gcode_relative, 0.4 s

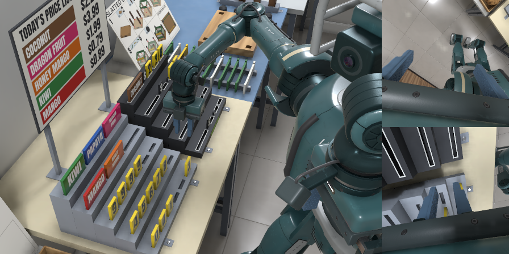R 316 -364 129, 0 -1 -100, -86 51 0, 28. L 268 318 543, 0 0 -100, 0 -100 0, 110. Base. Camera 516 598 1025, -17 -73 -67, -98 21 1

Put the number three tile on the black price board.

T1 G91 G1 X1.5 Y61.6 Z-46.4
